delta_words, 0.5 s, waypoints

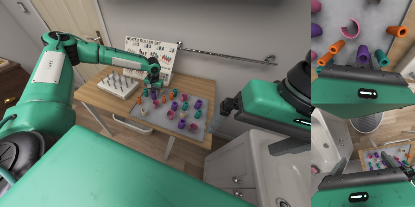R 179 212 82, -1 100 1, -92 -1 38, 110. L -12 507 500, 0 100 0, -93 0 38, 37. Camera 559, 0 77 63, 100 0 0

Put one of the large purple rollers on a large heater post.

R right 0 L up 39 tipaway 0 close 5
